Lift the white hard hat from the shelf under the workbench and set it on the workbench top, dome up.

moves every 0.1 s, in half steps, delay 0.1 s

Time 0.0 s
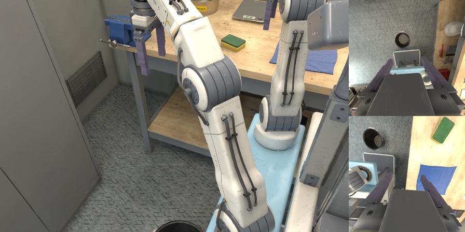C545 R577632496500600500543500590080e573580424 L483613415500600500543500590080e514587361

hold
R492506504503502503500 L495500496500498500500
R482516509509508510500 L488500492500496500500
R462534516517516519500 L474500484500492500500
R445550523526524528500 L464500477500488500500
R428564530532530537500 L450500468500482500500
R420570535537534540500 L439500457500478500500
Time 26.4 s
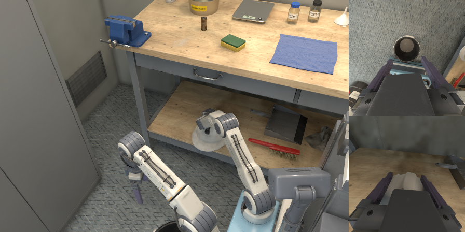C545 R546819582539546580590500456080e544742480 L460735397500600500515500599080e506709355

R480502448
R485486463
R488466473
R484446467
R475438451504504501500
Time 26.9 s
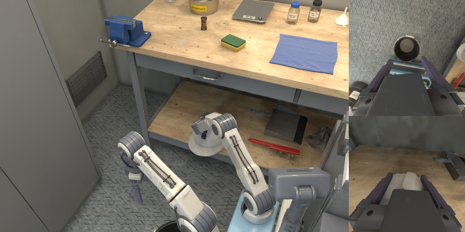C545 R543818572541547578589500454080e541737475 L460735397500600500515500599080e506709355

R461446425516512508500
R450460406533524516500
R443480391545530524500
R439500385553534529468
R437520384556530534500
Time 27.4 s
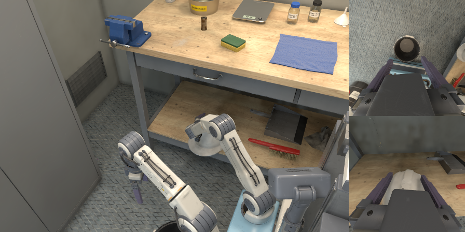C545 R537809561545542579585509448080e536730466 L460735397500600500515500599080e506709355

R438540387557528537500
R442556393558522540500
R444568400559518542500
R446580407563514545500
R448586412564510548500
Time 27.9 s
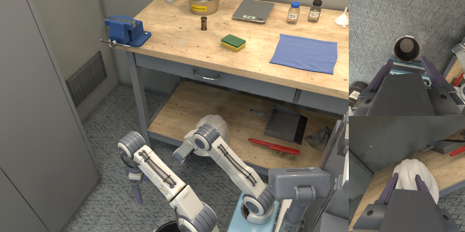C545 R525814539552523582567547443048e519739460 L460735397500600500515500599080e506709355

R452592420566506549500
R456592427568502549500
R464592441568498549500
R471590456570496548500
R483584475569492545500
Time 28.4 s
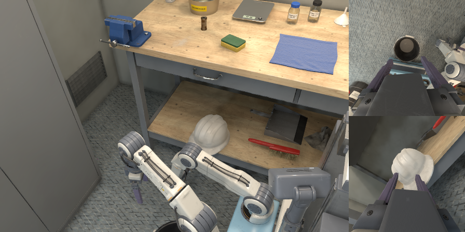C545 R514833522552501585541587473048e503763455 L460735397500600500515500599080e506709355

R491578490566490542500
R498562499555488536500
R503546503541490527500
R503526503526492517500
hold
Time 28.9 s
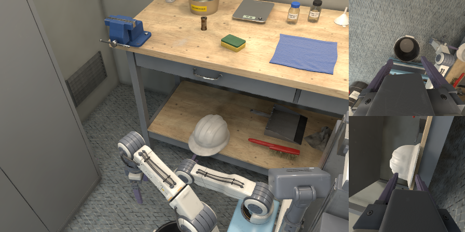C545 R512847519550480584515598514048e500790454 L460735397500600500515500599080e506709354

hold
R499502502
hold
hold
R507498515506500496500
R513496528511500493500
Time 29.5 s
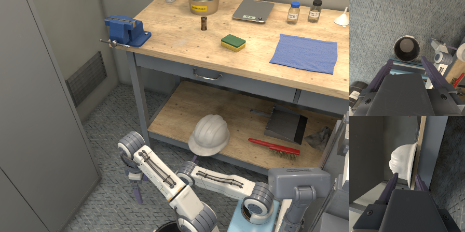C545 R512849519549478584511597519048e500793455 L460735397500600500515500599080e506709355

R521496543513500492500
R523496548511500493500
R525498549508500496500
R526500545
R524500540
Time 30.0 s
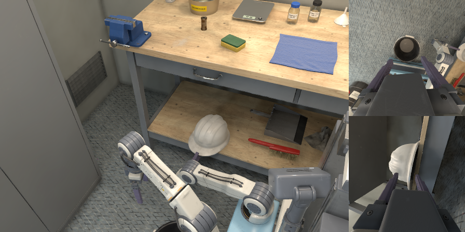C545 R516848526549470582515595526048e505798460 L460735397500600500515500599080e506709355

R520500534
R515500524
hold
hold
hold
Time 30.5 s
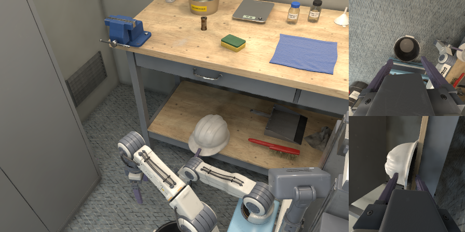C545 R519848533548469582515595527048e508799465 L460735397500600500515500599080e506709354

R500500500500500500460
R500500500500500500460
R500500500500500500460
R500498500501500498485
R500496500
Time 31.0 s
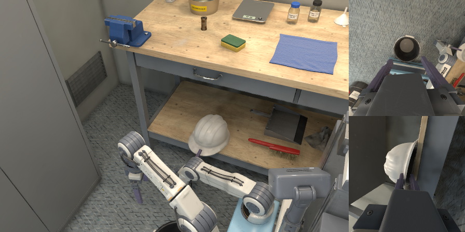C545 R520848533548470582515595526015e508799465 L460735397500600500515500599080e506709355

R500482500
R500466500
R498448499
R498436499
R500432500505500498500
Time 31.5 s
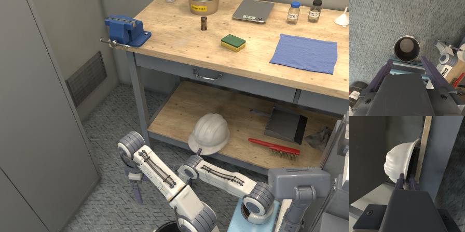C545 R520846533548471582515596525015e508794465 L460735397500600500515500599080e506709355

R500436500
R502454501
R500472500
hold
R500494500505500498500
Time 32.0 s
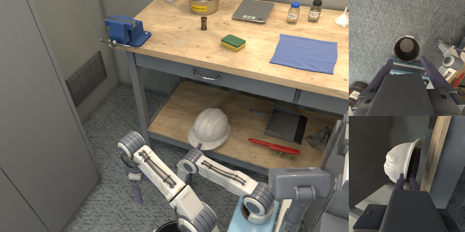C545 R520835533548470582515595526015e507784466 L460735397500600500515500599080e506709355

hold
hold
R494482494503496499500
R484464486503492499500
R471436473500484500500
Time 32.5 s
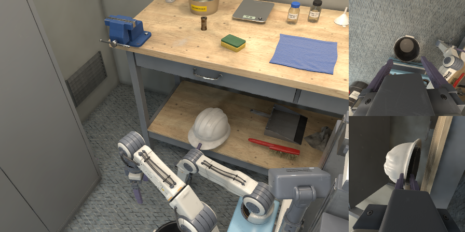C545 R520835533548470582516595526015e507784466 L460735397500600500515500599080e506709355

R462416463500478500500
R455394454497472501500
R449380446497466501500
R447370441495462502500
R446366437496460501500
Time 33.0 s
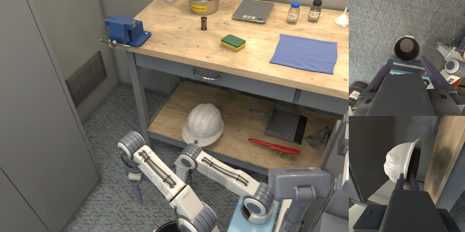C545 R512819526535473590510596525015e505765459 L460735397500600500515500599080e506709355

R447366435496460501500
R449366433496460501500
R449364433497458501500
R450364432500458500500
R450362432503456499500
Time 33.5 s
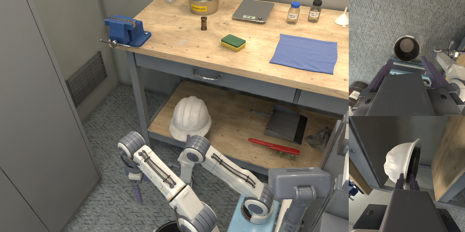C545 R502794513508480598503598520015e512735444 L460735397500600500515500599080e506709355

R451362430504456499500
R452360430508456501500
R456358432512458502500
R459354435517460506500
R462350438521462507500
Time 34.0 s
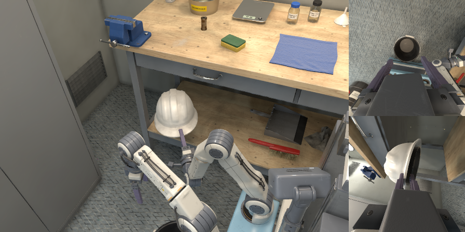C545 R492768500478480596497598520015e533713429 L460735397500600500515500599080e506709355

R469346443525466509500
R472342448526470511500
R477340452528474512500
R479338457529476514500
R486338461530480517500
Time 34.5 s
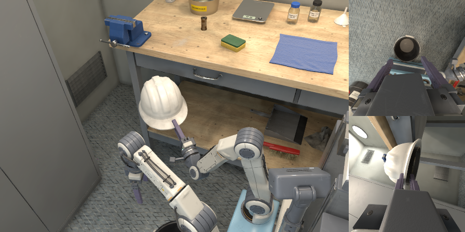C545 R485739489458467585487595530015e556703420 L460735397500600500515500599080e506709355

R490336467530484517500
R495336477528490516500
R500336489526496516500
R509340512523506512500
R519348536518514510500
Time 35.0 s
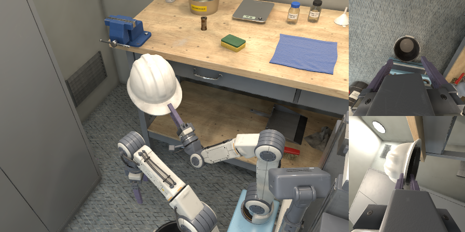C545 R483708483453450573475586543015e572701415 L460735397500600500515500599080e506709355

R528362565509526505500
R537376587501532503500
R541394608494538500500
R544408622488540498500
R547424633482540496500
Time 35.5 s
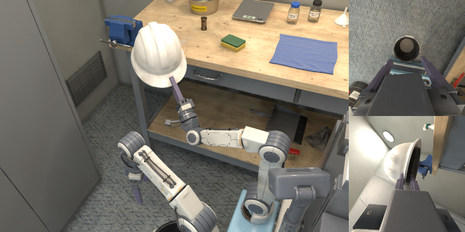C545 R488682495466446577480584550015e574701414 L460735397500600500515500599080e506709355

R546438635477540494500
R542460629474534495500
R536482614473530497500
R525500591477522498500
R517510567481516500500
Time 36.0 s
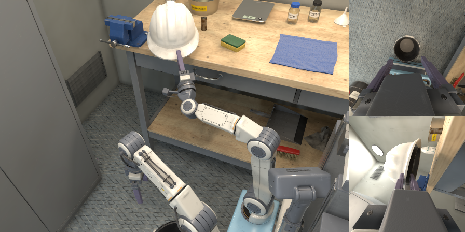C545 R496671520486462591495592538015e565702420 L460735397500600500515500599080e506709354

R509512541
hold
hold
R499498502
hold
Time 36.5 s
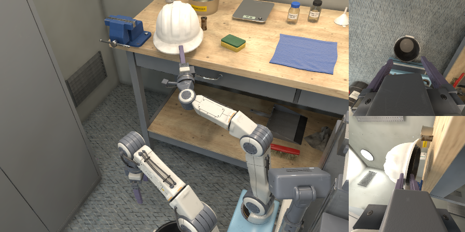C545 R499673529492471595498596529015e561703423 L460735397500600500515500599080e506709355

hold
hold
hold
hold
R500494500
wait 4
R497510503
R495526507
R492542512502502501500
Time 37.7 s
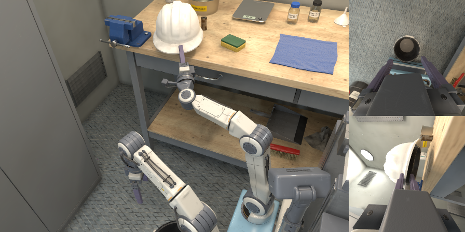C545 R498673529492471595497596529015e561703424 L460735397500600500515500599080e506709355

R491548514
R492542510
R495536507503500503500
R499528504
R499524502
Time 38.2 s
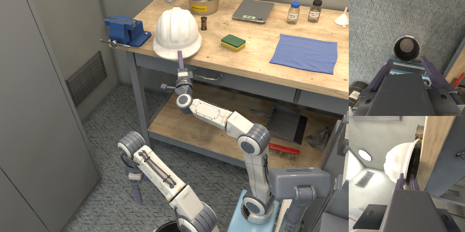C545 R497681531493472596497596528015e559703425 L460735397500600500515500599080e506709355

R500516500
R500508500500500500516
R500504500
hold
hold
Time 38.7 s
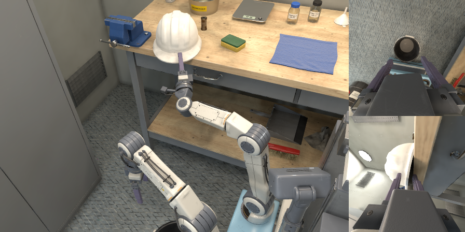C545 R497684531493471596496596529031e559703425 L460735397500600500515500599080e506709355

R499502497
R501504485
R502508471
R505508451501498498500
R505508438
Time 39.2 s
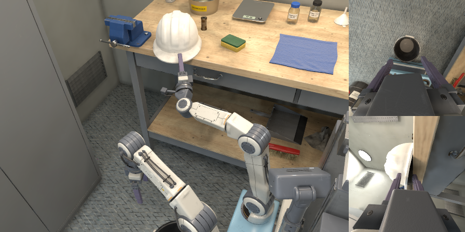C545 R497685530493471596496596528031e560703424 L460735397500600500515500599080e506709355

R505504432
R506502434
R504500453
hold
hold
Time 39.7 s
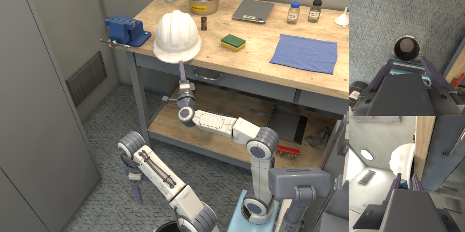C545 R498686518492471595497596529031e566702419 L460735397500600500515500599080e506709355

hold
hold
R500490500496502501500
R500478500492502499500
R500460500485502499500
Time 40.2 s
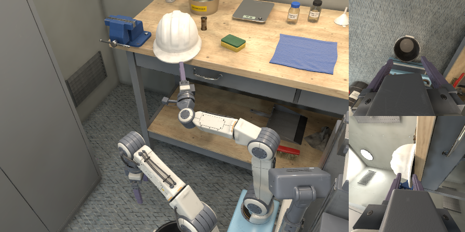C545 R498685516492472596497596528031e566702418 L460735397500600500515500599080e506709355

R499444502480500497500
R501432503475500498500
R498426506473498497500
R497434520473498497500
R494444540478498496500
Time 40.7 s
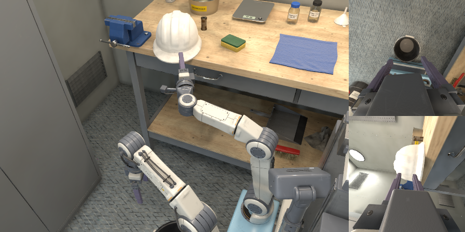C545 R498674517493486599498599514031e565702419 L460735397500600500515500599080e506709355

R494464566484500498500
R493480580490500499500
R494492583
R494498576
R495500568
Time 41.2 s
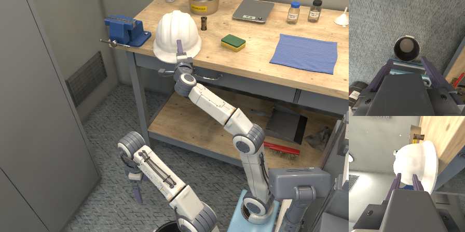C545 R497668530492496600500600504031e555704427 L460735397500600500515500599080e506709354

R494500566
R496500564500500500500
R496500566
R495500568
R495500568
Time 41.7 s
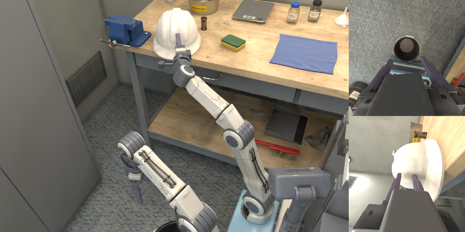C545 R496668541492496600500600504031e548708436 L460735397500600500515500599080e506709354

R495500562
R496500554
R496500541
R498500531
R498500518
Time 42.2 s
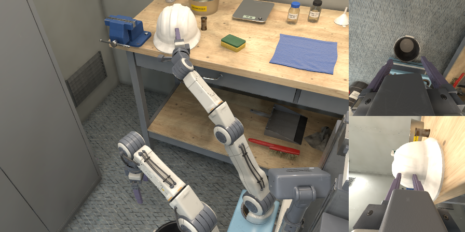C545 R495668553492497600500600503031e541715447 L460735397500600500515500599080e506709354

hold
R501500504
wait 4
R501500503
hold
hold
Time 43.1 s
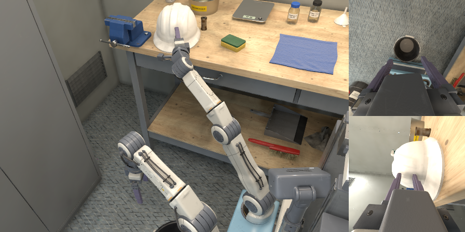C545 R495668555492496600500600504031e539717450 L460735397500600500515500599080e506709355

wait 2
R500500494
R502498482
R504494459
R508490435500500500540
R512486407500500500540
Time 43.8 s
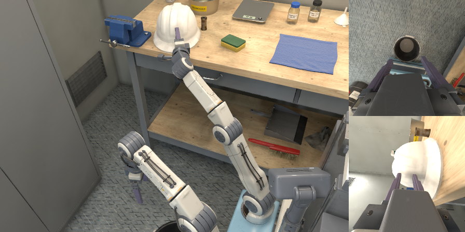C545 R495668553492496600500600504031e541715447 L460735397500600500515500599080e506709355

R516484387500500500540
R518482375500500500519
R521482374
R518484390
R516488412
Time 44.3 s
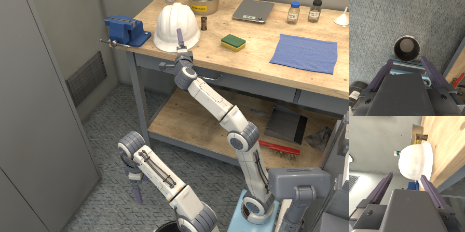C545 R498665533492496600500600504080e553705430 L460735397500600500515500599080e506709355

R510492446
R506496472
hold
hold
hold
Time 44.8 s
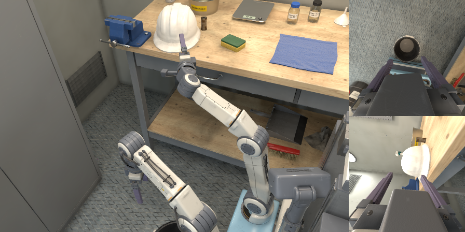C545 R500664521492496600500600504080e558703424 L460735397500600500515500599080e506709355

hold
hold
hold
hold
hold
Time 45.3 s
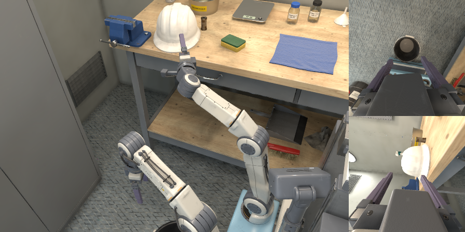C545 R500664521492496600500600504080e558703423 L460735397500600500515500599080e506709355

hold
hold
hold
hold
hold
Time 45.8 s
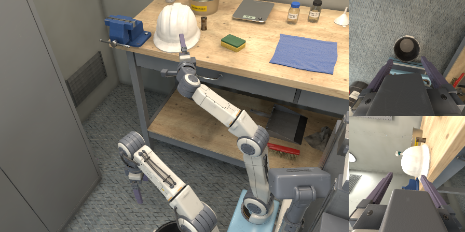C545 R500664521492496600500600504080e558703424 L460735397500600500515500599080e506709355

done
